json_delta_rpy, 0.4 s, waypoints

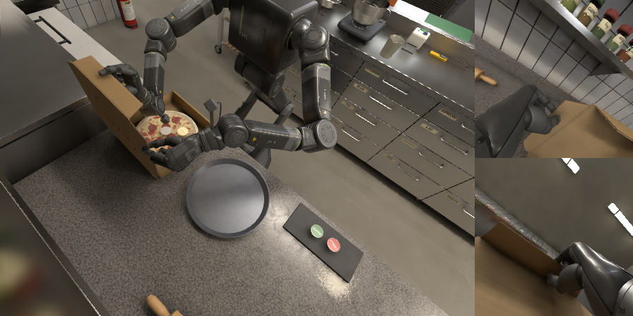R 641 -21 330, 87 3 50, -50 -2 87, 1, tips 16 39 123, 16 66 125, 7 44 63, -10 43 56, -22 41 51. L 657 186 263, 46 -84 -29, -88 -48 0, 0, tips 15 -40 124, 17 -52 125, 6 -44 64, -10 -41 57, -22 -41 52. Base. Camera 756 532 765, -43 -30 -85, -71 69 12

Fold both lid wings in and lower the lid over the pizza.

{"right": {"position": {"x": 0.0, "y": 0.3, "z": -0.5}, "rotation": {"roll": -0.1, "pitch": 0.2, "yaw": 0.0}, "grip": 0.26, "thumb": {"thumb_x": -1.1, "thumb_y": -16.2, "thumb_z": 1.2}, "index": {"index_x": -1.7, "index_y": 16.6, "index_z": 0.5}, "middle": {"middle_x": 0.0, "middle_y": -0.7, "middle_z": 10.7}, "ring": {"ring_x": 0.0, "ring_y": -1.7, "ring_z": 5.6}, "little": {"little_x": 0.9, "little_y": -1.6, "little_z": 6.3}}, "left": {"position": {"x": 0.2, "y": 0.5, "z": 0.5}, "rotation": {"roll": -0.2, "pitch": 0.9, "yaw": 0.2}, "thumb": {"thumb_x": 4.3, "thumb_y": -28.5, "thumb_z": -14.1}, "index": {"index_x": 5.6, "index_y": 28.0, "index_z": -15.5}, "middle": {"middle_x": 0.0, "middle_y": -1.0, "middle_z": -0.7}, "ring": {"ring_x": 0.0, "ring_y": -1.0, "ring_z": -0.8}, "little": {"little_x": 0.3, "little_y": 0.0, "little_z": -0.2}}, "base": {"forward": 0.0, "left": -0.2, "turn_left": 0.0}}
